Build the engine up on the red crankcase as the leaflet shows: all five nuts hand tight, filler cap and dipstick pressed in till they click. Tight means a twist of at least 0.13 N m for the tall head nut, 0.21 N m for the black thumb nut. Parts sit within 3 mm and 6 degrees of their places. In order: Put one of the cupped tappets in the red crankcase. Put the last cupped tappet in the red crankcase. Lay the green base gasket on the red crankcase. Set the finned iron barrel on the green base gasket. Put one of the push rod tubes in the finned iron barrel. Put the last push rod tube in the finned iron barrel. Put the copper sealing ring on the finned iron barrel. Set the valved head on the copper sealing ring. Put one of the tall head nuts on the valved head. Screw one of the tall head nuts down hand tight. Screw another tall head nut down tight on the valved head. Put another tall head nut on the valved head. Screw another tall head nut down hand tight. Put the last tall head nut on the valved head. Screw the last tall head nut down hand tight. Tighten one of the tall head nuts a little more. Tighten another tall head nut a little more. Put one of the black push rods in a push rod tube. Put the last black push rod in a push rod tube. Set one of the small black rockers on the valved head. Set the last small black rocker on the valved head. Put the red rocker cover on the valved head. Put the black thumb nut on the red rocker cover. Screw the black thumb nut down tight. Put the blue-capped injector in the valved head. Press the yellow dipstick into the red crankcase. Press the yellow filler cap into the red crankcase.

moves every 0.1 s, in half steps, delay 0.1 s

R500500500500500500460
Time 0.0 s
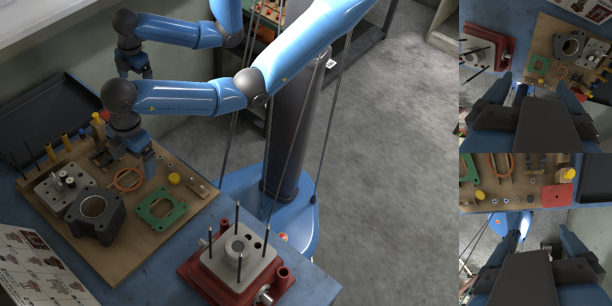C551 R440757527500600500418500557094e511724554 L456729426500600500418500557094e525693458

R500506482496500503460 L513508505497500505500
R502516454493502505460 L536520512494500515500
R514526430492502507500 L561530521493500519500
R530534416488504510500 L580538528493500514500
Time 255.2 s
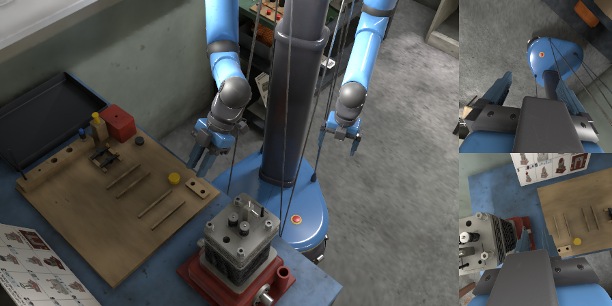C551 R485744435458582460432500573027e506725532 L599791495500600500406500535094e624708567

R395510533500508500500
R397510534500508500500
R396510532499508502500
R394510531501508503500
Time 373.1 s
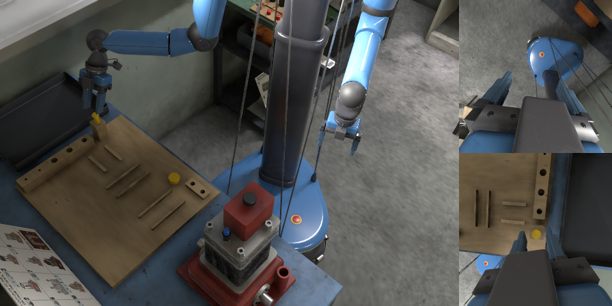C551 R401784524481591463411500545040e492726550 L599791495500600500406500535094e624708567

R500504500
hold
hold
hold
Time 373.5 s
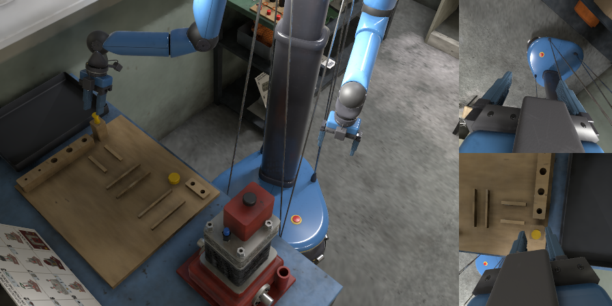C551 R401784524481591463411500545040e492726550 L599791495500600500406500535094e624708567

hold
R500500500
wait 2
R500516500
R501530498497500501500
R501532498
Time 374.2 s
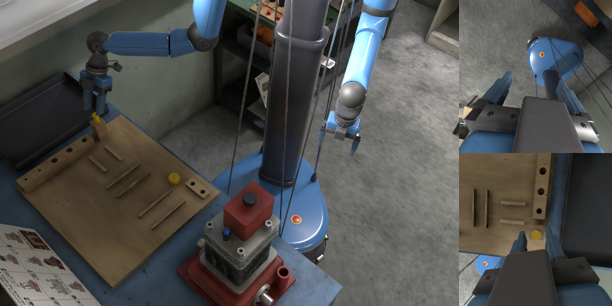C551 R401787524481591463411500545040e491726550 L599791495500600500406500535094e624708567

R502526501
R502514501
R500504500
hold
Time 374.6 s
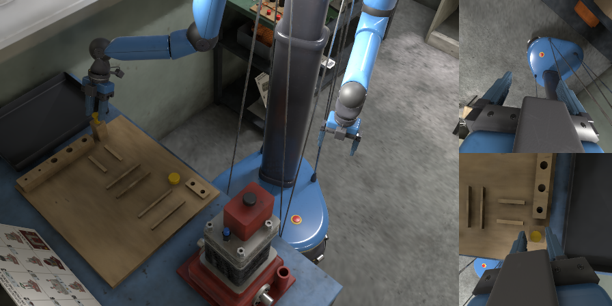C551 R401791524481590462411500545040e491726550 L599791495500600500406500535094e624708567

R500500500500500500460
hold
hold
hold
hold
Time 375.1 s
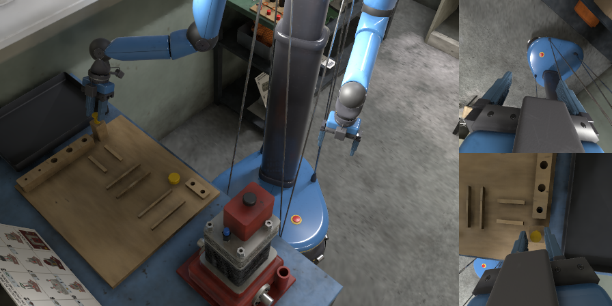C551 R401791524481590462411500545028e491726550 L599791495500600500406500535094e624708567

R500498500
hold
hold
hold
R500472500
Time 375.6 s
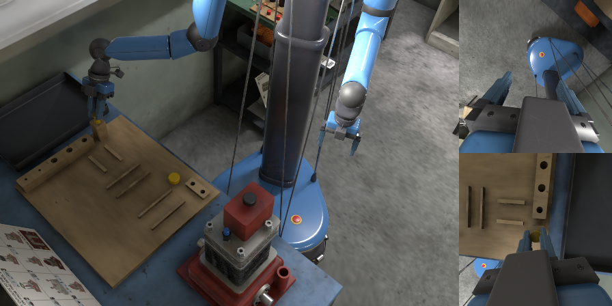C551 R401791524481590462411500545020e491726550 L599791495500600500406500535094e624708567

R500442500
R500424500
R505420496
R525434477500494500500
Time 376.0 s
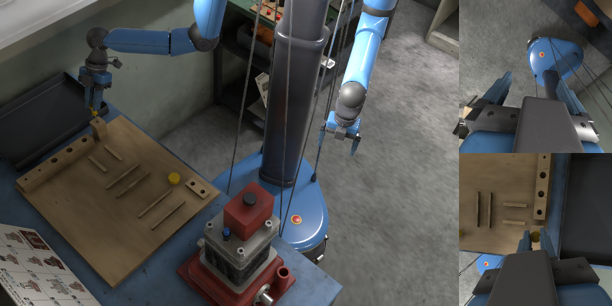C551 R401778524480590462411500546020e492726550 L599791495500600500406500535094e624708567

R548454455500490500500
R566470437500486500500
R577476430498484499500
R582480425498482499500
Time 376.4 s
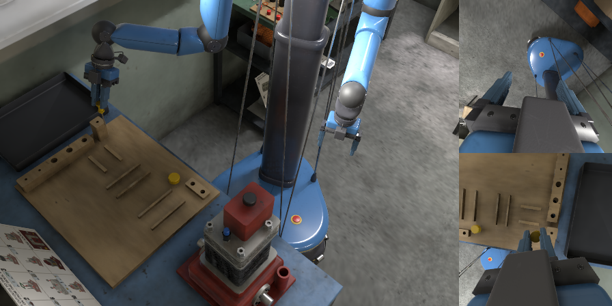C551 R415768511484590461407499537020e502727551 L599791495500600500406500535094e624708567

R582484425498484499500
R581486427498486499500
R579488426498486499500
R580492424498484499500
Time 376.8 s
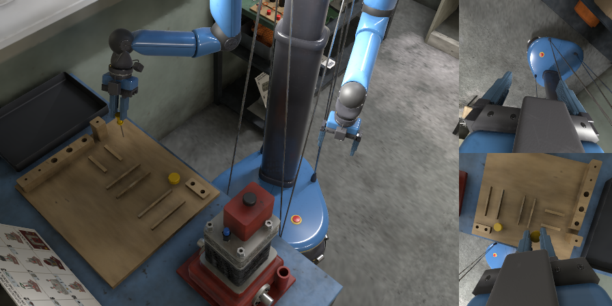C551 R433765495488590459404499526020e510727554 L599791495500600500406500535094e624708567

R581494423498484499500
R583496423498482499500
R582496425498478499500
R582496425498478499500
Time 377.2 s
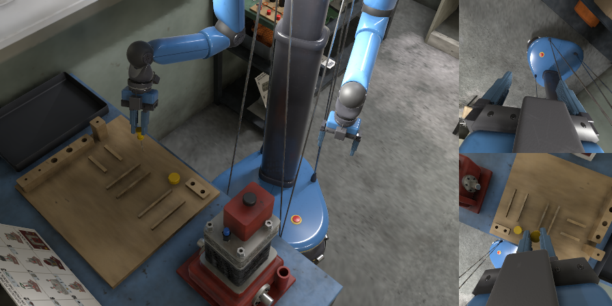C551 R449764481493590458401499515020e512727557 L599791495500600500406500535094e624708567

R583498423499480497500
R583500423499480497500
R581500423498480499500
R581500423500482500500
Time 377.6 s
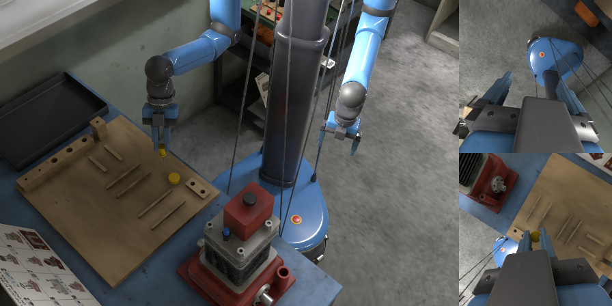C551 R469763463500590457400499498020e508727557 L599791495500600500406500535094e624708567

R583498423500482500500
R582500425498482499500
R582500425499482497500
R583500423499482497500
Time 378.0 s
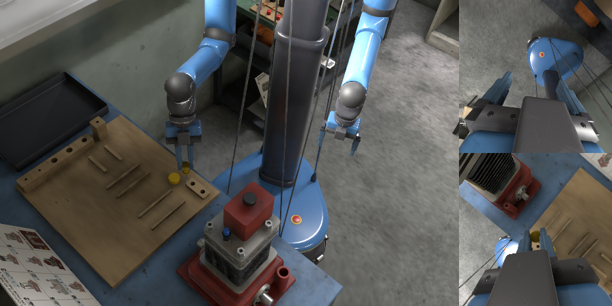C551 R488763447506590458401500485020e504727548 L599791495500600500406500535094e624708567

R581500423498482499500
R580500424500484500500
R577502430501484498500
R560512445498486499500
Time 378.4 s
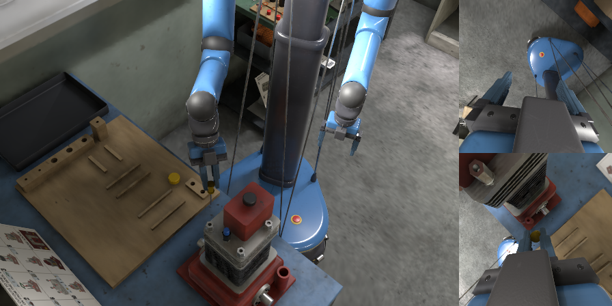C551 R505764432511591459404500473020e504725534 L599791495500600500406500535094e624708567

R539520464498492499500
R518520482
R503516495
R500512500
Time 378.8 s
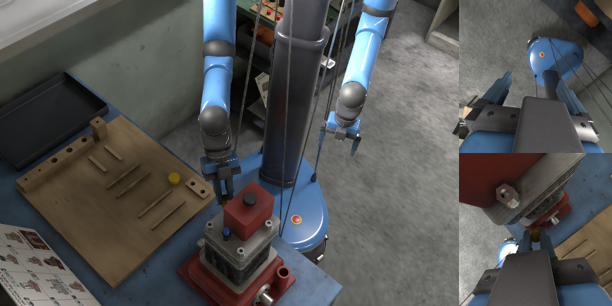C551 R511767427513590459405500469020e504725530 L599791495500600500406500535094e624708567

R500508500
hold
hold
hold
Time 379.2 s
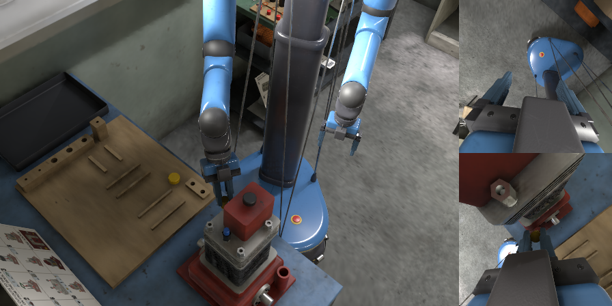C551 R511769427513590459405500469020e504725531 L599791495500600500406500535094e624708567

hold
hold
R500504500498498499500
R501508498
R500510500498500499500
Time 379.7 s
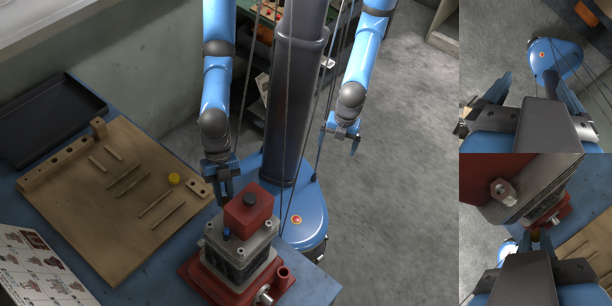C551 R511770427514590458405500469020e504725531 L599791495500600500406500535094e624708567

R500508500
R500510500
R500516500
R500532500
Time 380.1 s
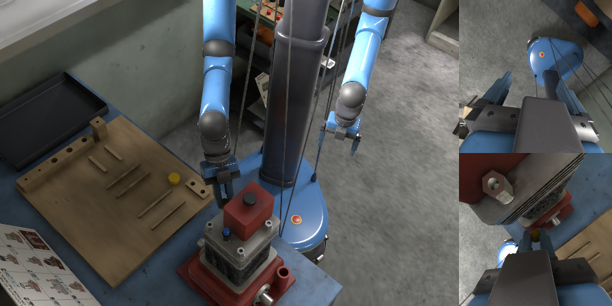C551 R511772427514590458405500469020e504725531 L599791495500600500406500535094e624708567

R500550500
R500558500
R500556500
R500542500
